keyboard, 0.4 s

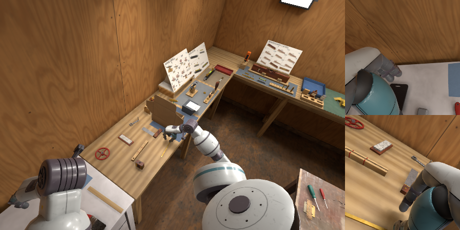R 89 1134 832, -13 99 -4, -88 -10 47, 9, tips 21 38 153, 23 79 155, 9 55 93. L -333 652 206, 0 100 0, 100 0 5, 119, tips 22 14 152, 30 -130 154, 6 -130 154. Base. Camera 1191, 8 72 69, 99 -11 0

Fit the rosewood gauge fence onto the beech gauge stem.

R> a49 r19 s18 x1
